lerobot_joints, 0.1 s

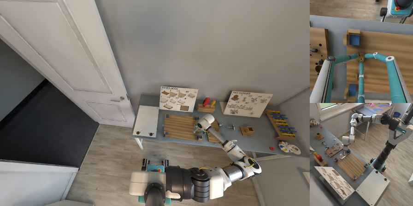R joints 31 71 -47 114 68 -83 -24, 456 -426 893, 1 1 -100, 48 88 1, 28, tips 0 -20 199, 18 10 199, -17 10 199. Torso joints 468. Base. Camera 48 -7 1983, 57 4 -82, 6 -100 -1
{"j1.pos": 30.7, "j2.pos": 70.9, "j3.pos": -47.4, "j4.pos": 113.8, "j5.pos": 68.4, "j6.pos": -82.7, "j7.pos": -24.1, "grip.pos": 16, "thumb_x.pos": 0.0, "thumb_y.pos": -20.2, "thumb_z.pos": 199.1, "index_x.pos": 17.7, "index_y.pos": 10.2, "index_z.pos": 198.9, "middle_x.pos": -17.3, "middle_y.pos": 10.1, "middle_z.pos": 199.0, "t1.pos": 468.4, "forward.pos": 0.0, "left.pos": 0.0, "turn_left.pos": 0.0}

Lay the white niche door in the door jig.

{"j1.pos": 30.9, "j2.pos": 71.2, "j3.pos": -47.2, "j4.pos": 114.1, "j5.pos": 68.8, "j6.pos": -83.1, "j7.pos": -24.0, "grip.pos": 16, "thumb_x.pos": 0.0, "thumb_y.pos": -21.0, "thumb_z.pos": 199.8, "index_x.pos": 17.7, "index_y.pos": 10.4, "index_z.pos": 198.9, "middle_x.pos": -18.2, "middle_y.pos": 10.2, "middle_z.pos": 199.8, "t1.pos": 468.4, "forward.pos": -0.1, "left.pos": -0.1, "turn_left.pos": 0.0}
